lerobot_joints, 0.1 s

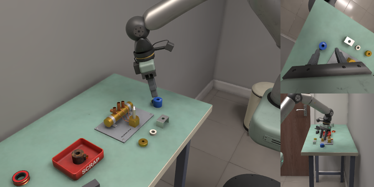R joints -31 37 9 84 -1 74 5, 452 334 78, -24 -10 -97, -57 82 5, 51. Torso joints 449. Camera 38 1046 560, 47 -71 -52, -83 -55 0
{"j1.pos": -31.3, "j2.pos": 36.6, "j3.pos": 9.3, "j4.pos": 84.0, "j5.pos": -1.4, "j6.pos": 74.1, "j7.pos": 5.1, "grip.pos": 46, "t1.pos": 448.9}

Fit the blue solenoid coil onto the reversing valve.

{"j1.pos": -31.6, "j2.pos": 37.8, "j3.pos": 7.0, "j4.pos": 85.4, "j5.pos": -0.4, "j6.pos": 74.2, "j7.pos": 11.9, "grip.pos": 46, "t1.pos": 449.0}
